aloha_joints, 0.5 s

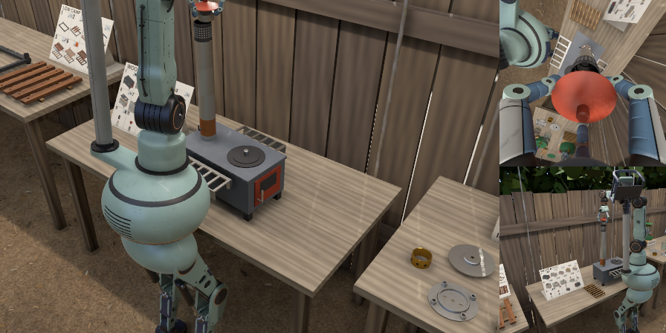R joints -20 -6 87 -1 97 25, 328 114 1345, -5 0 -100, 99 -10 -5, 62, tips 0 -44 146, 31 18 145, -32 18 145. Torso joints 310. Base. Camera -899 -1005 1902, 65 49 -58, 61 -79 0
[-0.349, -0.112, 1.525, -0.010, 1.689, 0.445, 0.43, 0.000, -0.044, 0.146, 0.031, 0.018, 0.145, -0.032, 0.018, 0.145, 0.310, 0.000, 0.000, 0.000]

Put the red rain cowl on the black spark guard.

[-0.384, -0.116, 1.540, -0.011, 1.678, 0.479, 0.33, 0.000, -0.031, 0.143, 0.016, 0.007, 0.140, -0.018, 0.008, 0.141, 0.310, 0.000, 0.000, 0.000]
